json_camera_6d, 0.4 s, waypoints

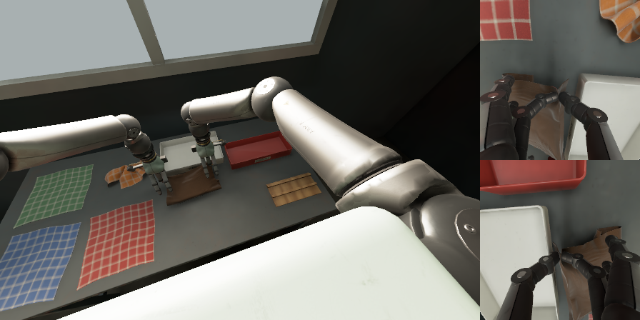R -155 6 799, 0 58 82, 31 78 -55, 0, tips 0 -8 145, 23 78 145, 0 8 145, -23 78 145. L -355 75 747, 0 58 82, -31 -77 55, 0, tips 0 7 145, 23 -78 145, 0 -10 145, -23 -77 145. Base. Head -18 54. Camera 1545, 0 -59 -81
{"right": {"position": [-0.155, 0.006, 0.799], "rotation": [0.952, -0.249, 0.178, 0.306, 0.778, -0.548], "gripper": 0.000, "thumb": [0.000, -0.008, 0.145], "index": [0.023, 0.078, 0.145], "middle": [0.000, 0.008, 0.145], "ring": [-0.023, 0.078, 0.145]}, "left": {"position": [-0.355, 0.075, 0.747], "rotation": [-0.950, 0.256, -0.178, -0.311, -0.774, 0.551], "gripper": 0.000, "thumb": [0.000, 0.007, 0.145], "index": [0.023, -0.078, 0.145], "middle": [0.000, -0.010, 0.145], "ring": [-0.023, -0.077, 0.145]}, "base": [0.000, 0.000, 0.000], "head": [-0.315, 0.941]}

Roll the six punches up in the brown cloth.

{"right": {"position": [-0.155, 0.008, 0.799], "rotation": [0.952, -0.248, 0.178, 0.306, 0.779, -0.548], "gripper": 0.000, "thumb": [0.000, 0.016, 0.129], "index": [0.023, 0.078, 0.145], "middle": [0.000, -0.028, 0.122], "ring": [-0.023, 0.078, 0.145]}, "left": {"position": [-0.355, 0.078, 0.752], "rotation": [-0.950, 0.256, -0.178, -0.312, -0.774, 0.551], "gripper": 0.000, "thumb": [0.000, -0.018, 0.129], "index": [0.023, -0.078, 0.145], "middle": [0.000, 0.024, 0.124], "ring": [-0.023, -0.077, 0.146]}, "base": [0.000, 0.000, 0.000], "head": [-0.316, 0.941]}
